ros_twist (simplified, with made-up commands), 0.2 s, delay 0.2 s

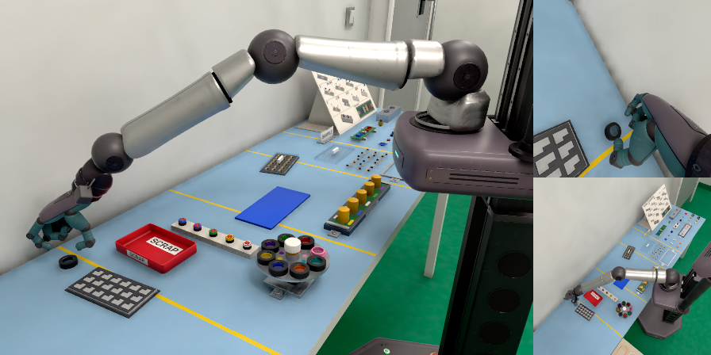R 796 254 31, 4 1 -100, 97 26 4, 29, tips 16 16 107, 16 77 107, 6 44 74, -10 40 66, -21 39 59. Base. Camera 256 890 517, 18 -90 -41, -98 -19 0

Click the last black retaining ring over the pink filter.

twist: {linear: {x: 0.002, y: -0.001, z: -0.031}, angular: {x: 0.00, y: 0.00, z: 0.00}}
gripper: {position: 0.029}
thumb: {thumb_x: 0.000, thumb_y: 0.000, thumb_z: 0.000}
index: {index_x: 0.000, index_y: 0.000, index_z: 0.000}
middle: {middle_x: 0.000, middle_y: 0.000, middle_z: 0.000}
ring: {ring_x: 0.000, ring_y: 0.000, ring_z: 0.000}
little: {little_x: 0.000, little_y: 0.000, little_z: 0.000}
cmd_vel: {linear: {x: 0.000, y: 0.000}, angular: {z: 0.00}}
